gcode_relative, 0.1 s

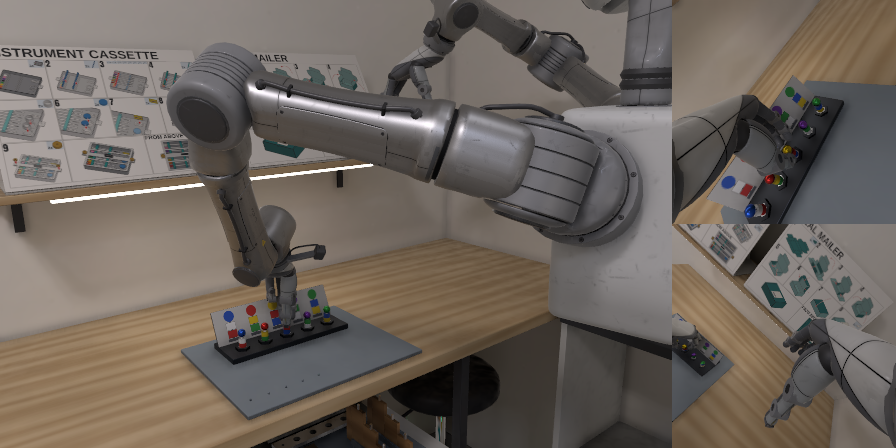R 545 -139 452, 0 0 -100, 100 0 0, 104, tips 9 -10 133, 25 112 135, 7 113 135, -11 113 131. L 640 139 62, -1 -1 -100, -74 67 0, 20, tips 16 -33 135, 26 -68 135, 6 -69 136, -11 -44 70. Base. Camera -158 824 497, 67 -70 -23, -73 -69 -2

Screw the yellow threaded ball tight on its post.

T1 G91 G1 X0.0 Y-0.6 Z-0.1
T2 G91 G1 X1.0 Y0.3 Z-0.4 A0.0 B0.0 C11.9 S19.5
T2 M100 (middle) 1.0 -0.1 0.0
